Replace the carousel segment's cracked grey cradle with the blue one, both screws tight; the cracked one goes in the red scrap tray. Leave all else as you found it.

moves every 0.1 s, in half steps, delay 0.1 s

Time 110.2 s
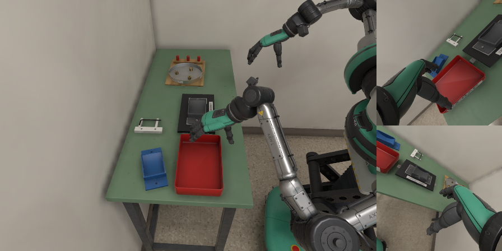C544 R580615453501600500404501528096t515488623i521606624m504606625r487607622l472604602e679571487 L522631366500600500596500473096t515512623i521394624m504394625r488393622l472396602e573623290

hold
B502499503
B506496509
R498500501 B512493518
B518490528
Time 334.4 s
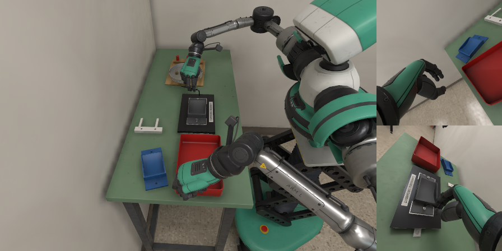C544 R508651462501600496453497412000t515539624i523554625m505554626r490543556l478541551e592597521 L506631322500600500600500493021t515471624i524435625m506436625r490460566l478461560e596603270

R520500510498586501500
R521502507500586500500
R523500507500586500500
R524498504500590500500
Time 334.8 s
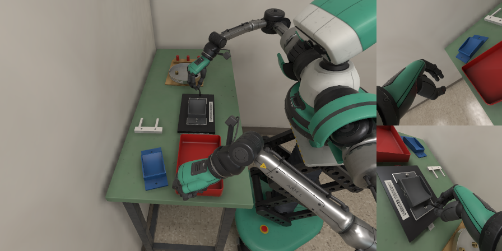C544 R513652464498600496409496460000t515539624i523554625m505554626r490543556l478541551e605601525 L506631322500600500600500493021t515471624i524435625m506436625r490460566l478461560e596603270

R526500499500596500500
R528500493502600499500e435470485
R530500488501608497500t501514495i499491497e402454467
R529502482501614497500e376440447
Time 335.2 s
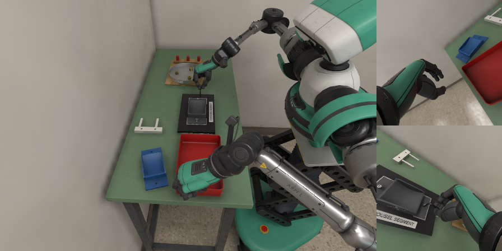C544 R519651464495600498407496537000t515539624i523554625m505554626r490543556l478541551e595596522 L506631322500600500600500493021t515471624i524435625m506436625r490460566l478461560e596603270

R524502477503616496500e363444424
R519500475503612496500e379450416
R515498477503586496500e416448423
R511498486503556496500e452454443
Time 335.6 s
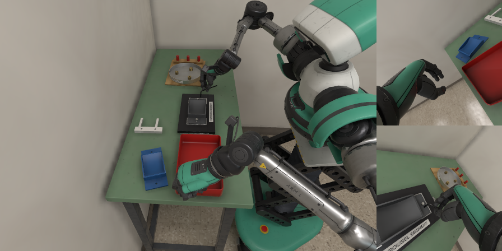C544 R523651460494600501457496590000t515539624i524553625m505554626r490543556l478541551e575587511 L505631322500600500600500493021t515471624i524435625m506435625r490460566l478461560e596604270

R505498493503528496500
hold
hold
hold
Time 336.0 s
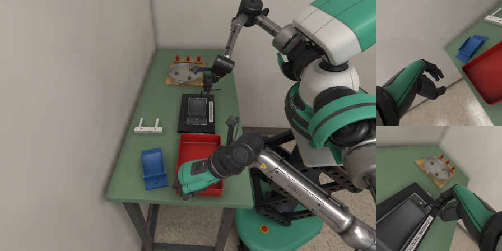C544 R524651458496600504482495598000t515539624i524553625m505554626r490543556l478541551e568582503 L506631322500600500600500493021t515471624i524435625m506436625r490460566l478461560e596604270

hold
hold
hold
R487508506504502498500
R478518509507504497500
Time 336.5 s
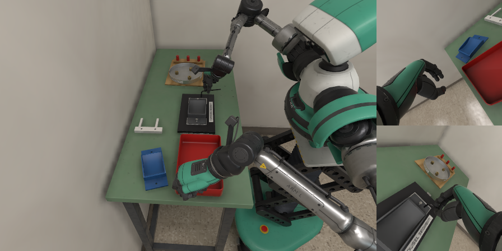C544 R524651458497600505481495598000t515539624i524553625m505554626r490543556l478541551e568582503 L506631322500600500600500493021t515471624i524435625m506435625r490460566l478461560e596604270

R479516508507504497500
R488508503
R496502502
hold
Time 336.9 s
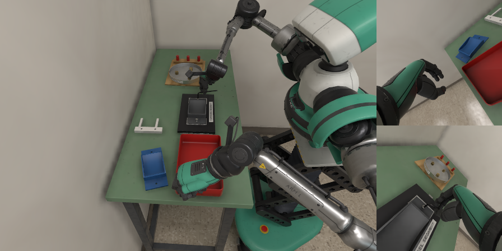C544 R520654460499600509483491598000t515539624i524553625m505554626r490543556l478541551e565583500 L505631322500600500600500493021t515471624i524435625m506436625r490460566l478461560e596604270

hold
R500500500
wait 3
R501500502
R501502502
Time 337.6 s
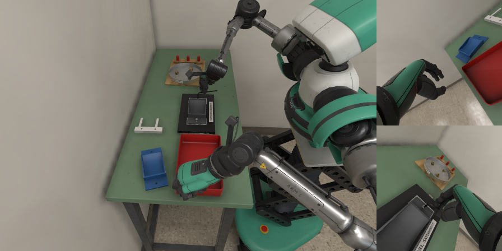C544 R521655460499600509483491598000t515539624i524553625m505554626r490543556l478541551e565583500 L506631322500600500600500493021t515471624i524435625m506436625r490460566l478461560e596604270

R501504502
hold
R500502500500506500500
R501500497500510500500
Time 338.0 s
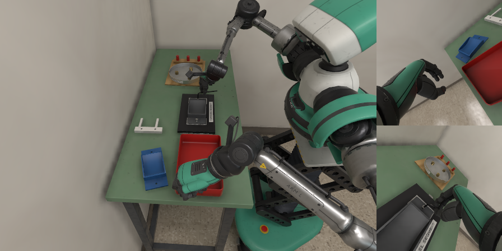C544 R521655460499600509483491598000t515539624i524553625m505554626r490543556l478541551e565583501 L506631322500600500600500493021t515471624i524435625m506436625r490460566l478461560e596604270

R502500499500500500500
R501502502500492500500
R500502500500504500500t500515495i497491496m501491496
R500500496500516500500e489488481
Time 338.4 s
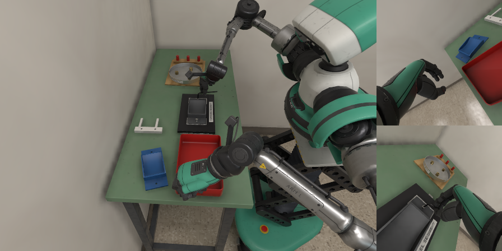C544 R521656460499600509484491598000t515539624i524553625m505554626r490543556l478541551e565584501 L506631322500600500600500493021t515471624i524435625m506436625r490460566l478461560e596604270

R499500498500502500500e499472485
R499500503500482500500
R501502502500494500500t502516494i499493497m498493496
R501500497500514500500
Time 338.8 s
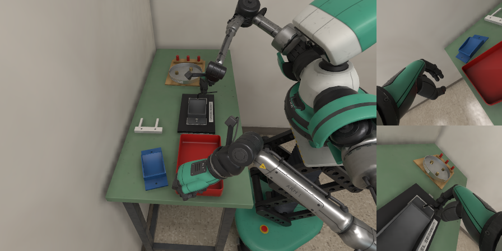C544 R520656460499600509484491598000t514538625i523553625m508553626r490543556l478541551e565580499 L506632321500600500600500493021t515471624i524435625m506436625r490460566l478461560e596604270

R499500498500506500500
R498500501500488500500
R500498504500476500500
R499498507500476500500
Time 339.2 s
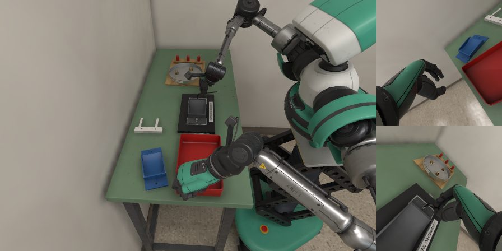C544 R520656460499600509485491598000t514538624i524553625m506553626r490543556l478541551e565581499 L505631322500600500600500493021t515471624i524435625m506436625r490460566l478461560e596604270

R498500505500484500500
hold
R500498500
hold
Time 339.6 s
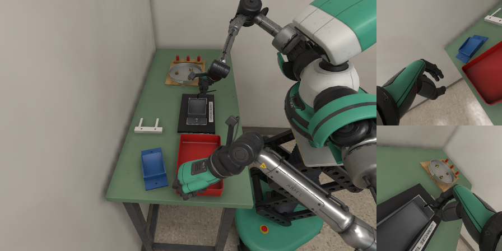C544 R520656461498600509473491596000t514538624i524553625m506553626r490543556l478541551e567581501 L506631322500600500600500493021t515471624i524435625m506436625r490460566l478461560e596604270

hold
R500500504501480502500e514494511
R496500511501458502500
R493498517499436503500
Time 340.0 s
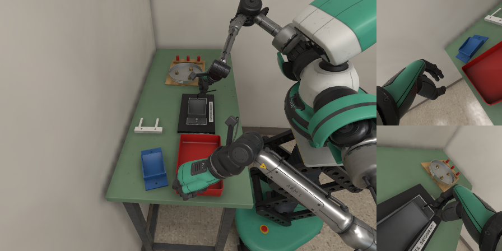C544 R520656461497600509468491594000t514538624i524553625m506553625r490543556l478541551e568580502 L505631322500600500600500493021t515471624i524435625m506436625r490460566l478461560e596604270

R489500519498418501500e584540577
R485500516499408503500e604574587
R483498515499406503500e615584577
R480498514499408503500
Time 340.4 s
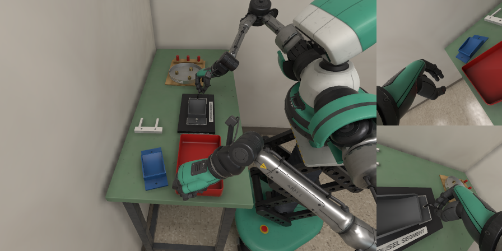C544 R517656464493600505422492562000t514538624i524553625m506553625r490543556l478541551e585588517 L506631322500600500600500493021t515471624i524435625m506436625r490460566l478461560e596603270

R478500510499408503500
R478498504499410503500
R479498502499414503500
R479498499496418502500
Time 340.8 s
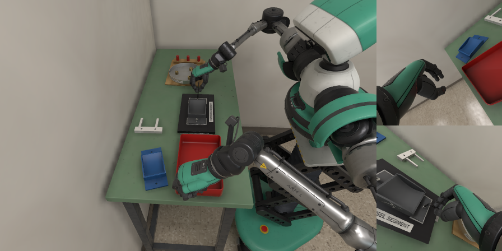C544 R513656466492600499400492499000t515538624i524553625m506553625r490543556l478541551e604600525 L506631322500600500600500493021t515471624i524435625m506436625r490460566l478461560e596603270

R480498496496424502500
R480498492498426501500
R483496488498424501500
R484496485497422499500e444496485
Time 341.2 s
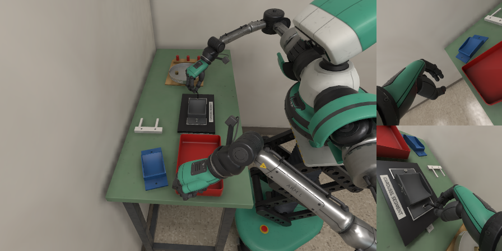C544 R509656465494600495418492444000t515538624i524553625m506553625r490543556l478541551e603600525 L506631322500600500600500493021t515471624i524435625m506436625r490460566l478461560e596603270

R485498483497416499500
R487498477497410499500
R491496473497406499500
R496496473498406501500
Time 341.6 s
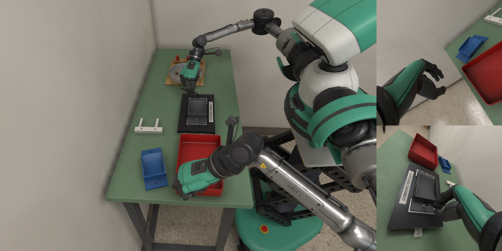C544 R506656461500600491474492404000t515538624i524554625m506553625r490543556l478541551e584599518 L506631322500600500600500493021t515471624i524435625m506436625r490460566l478461560e596604270

R500496473500406500500e407498441
R505498473500406500500e410496433
R509498473499406498500e419498428
R513500476501408497500e428502428
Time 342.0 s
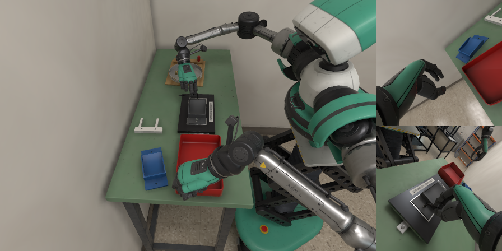C544 R506656456504600492534491406000t515538624i524554625m506553625r490543556l478541551e570599509 L506631322500600500600500493021t515471624i524435625m506436625r490460566l478461560e596603270

R516500479502406499500e439496429
R520500481502408499500e451490435
R518498487502424499500e467488449
R514498493502444499500
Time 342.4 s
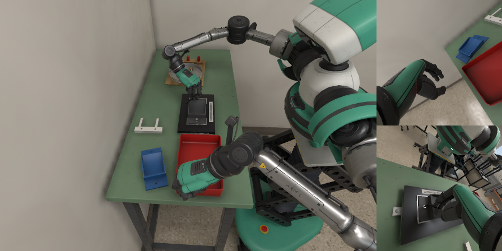C544 R509656452509600497586491449000t515538624i524553625m506553625r490543556l478541551e557598495 L505631322500600500600500493021t515471624i524435625m506435625r490460566l478461560e596603270

R507498497502468499500
hold
hold
R502498499
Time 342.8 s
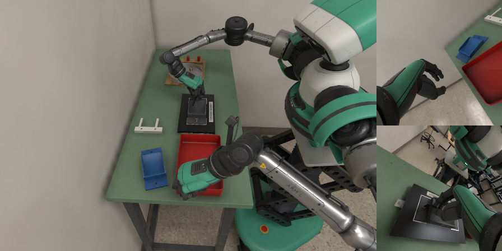C544 R511656452509600500596491474000t515538624i524553625m506553625r490543556l478541551e554598491 L506631322500600500600500493021t515471624i524435625m506436625r490460566l478461560e596603270

hold
R502494499
R500490500
R500488500
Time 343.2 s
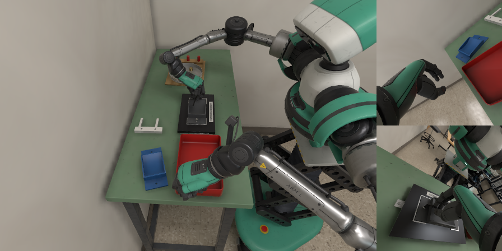C544 R511656452510600500596491473000t515538624i524553625m506553625r490543556l478541551e554598491 L506631322500600500600500493021t515471624i524435625m506436625r490460566l478461560e596603270

R500488500500504500500
R496488502500522500500
R491490504500546500500
R486494511500576500500e531498545
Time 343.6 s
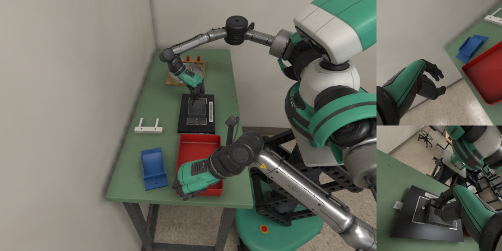C544 R511653451510600499594491467000t515538624i524553625m506553625r490543556l478541551e555597492 L506631321500600500600500493021t515471624i524435625m506436625r490460566l478461560e596603270

R484494517500602500500e553494568
R486492522500614500500e573494582
R491492527498616501500e591496587
R499494530498618501500t503516495m500492496e609504587
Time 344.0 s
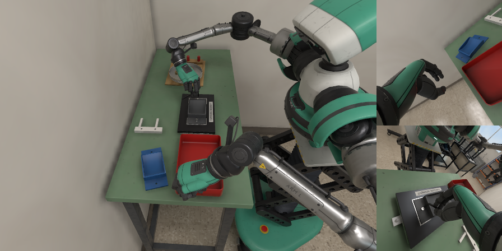C544 R507652454507600495552492415000t515538624i524553625m506553625r490543556l478541551e565596504 L505631322500600500600500493021t515471624i524435625m506435625r490460566l478461560e596603270

R503494530498616501500e617502577
R509496527498610501500
R513496523498604501500
R518500518498598501500
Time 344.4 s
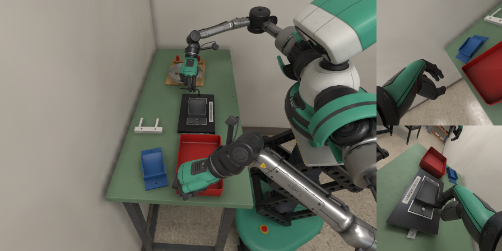C544 R507651460501600492470492405000t516538625i524553625m507553625r490543556l478541551e588596520 L506631322500600500600500493021t515471624i524435625m506436625r490460566l478461560e596603270

R520498513498590501500
R520498510498584501500
R521500507500580500500
R522500505500580500500
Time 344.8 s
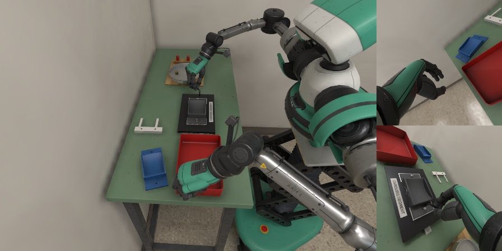C544 R511651464495600493417492445000t516538625i524553625m507553625r490543556l478541551e605601525 L506631322500600500600500493021t515471624i524435625m506436625r490460566l478461560e596603270

R522500505500582500500
R524500499502590499500
R527500496502598499500
R528500489502606499500e397458472
